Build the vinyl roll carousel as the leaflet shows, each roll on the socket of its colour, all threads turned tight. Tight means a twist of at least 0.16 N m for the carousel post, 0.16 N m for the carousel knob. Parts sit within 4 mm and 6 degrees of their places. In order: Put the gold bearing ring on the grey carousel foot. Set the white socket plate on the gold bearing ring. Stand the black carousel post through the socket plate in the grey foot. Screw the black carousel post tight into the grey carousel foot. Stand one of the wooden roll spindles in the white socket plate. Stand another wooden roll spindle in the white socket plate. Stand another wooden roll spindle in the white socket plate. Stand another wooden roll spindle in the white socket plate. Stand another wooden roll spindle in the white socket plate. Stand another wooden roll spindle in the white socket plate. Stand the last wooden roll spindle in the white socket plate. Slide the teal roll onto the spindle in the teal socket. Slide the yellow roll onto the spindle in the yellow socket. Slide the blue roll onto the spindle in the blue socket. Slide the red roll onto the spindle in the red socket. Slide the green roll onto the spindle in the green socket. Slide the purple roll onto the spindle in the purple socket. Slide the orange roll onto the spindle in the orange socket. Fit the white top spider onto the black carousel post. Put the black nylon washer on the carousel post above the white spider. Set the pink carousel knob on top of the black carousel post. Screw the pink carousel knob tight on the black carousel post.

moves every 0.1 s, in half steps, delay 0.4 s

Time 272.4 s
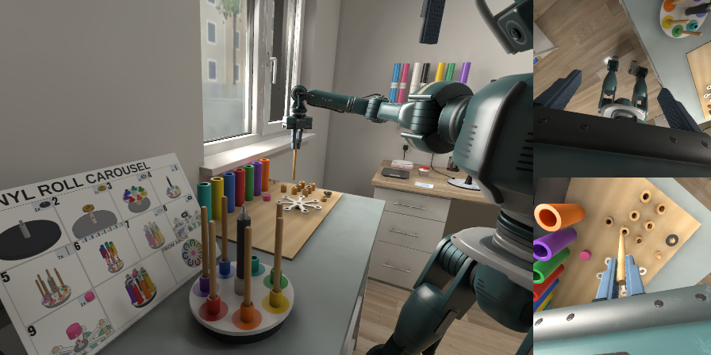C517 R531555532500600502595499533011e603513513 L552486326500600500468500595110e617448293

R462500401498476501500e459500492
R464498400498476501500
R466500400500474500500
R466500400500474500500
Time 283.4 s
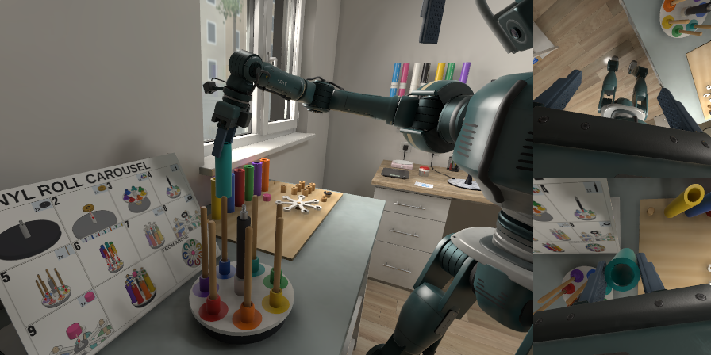C517 R474536419471595509523498597042e539502469 L552486326500600500468500595110e617448293

R546460422497482499500
R544466427499484498500
R538474435500486500500
R528488454500490500500
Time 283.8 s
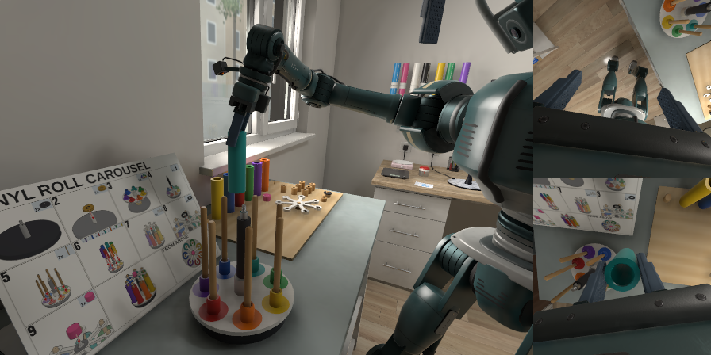C517 R485527402469595505510498599042e537497463 L552486326500600500468500595110e617448293

R518500472500494500500
R508504487
hold
hold
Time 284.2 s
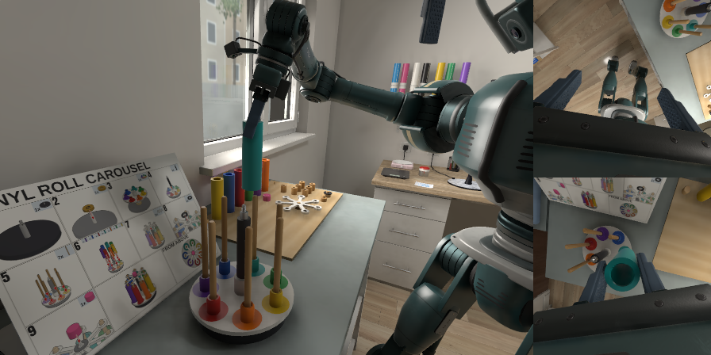C517 R492521390469595502501499600042e536494456 L552486326500600500468500595110e617448293

hold
R499514503
R499530503498500501500
R499544503
R501552502
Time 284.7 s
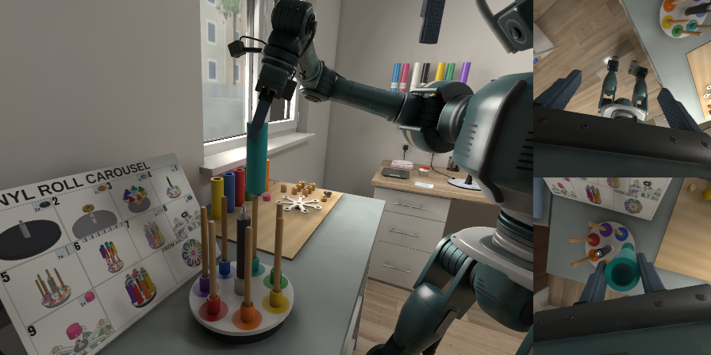C517 R494522387469595501499499600042e535494454 L552486326500600500468500595110e617448293

R500570500
R500588500
R500600500
R500598500e500538511
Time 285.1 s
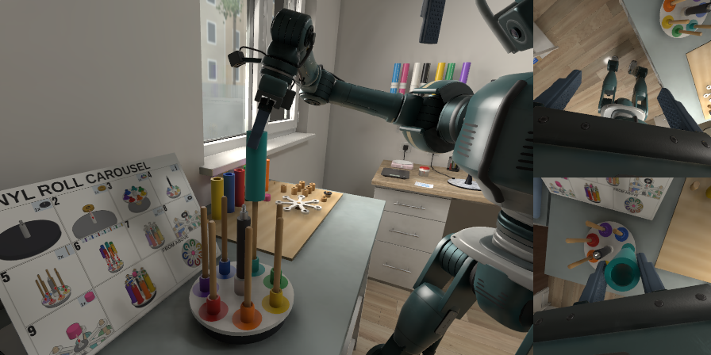C517 R494528387469595500499499600042e535497456 L552486326500600500468500595110e617448293

R500590500e500532506
R500576500
R502564499
R502554499
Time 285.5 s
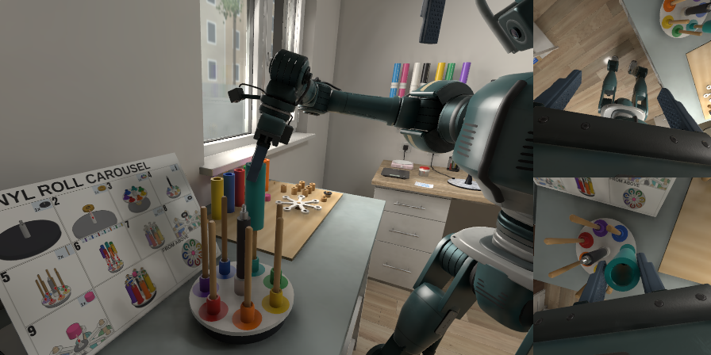C517 R493545387469595500499499600042e534505458 L552486326500600500468500595110e617448293

R500542500
R500532500
R500516500
R500506500
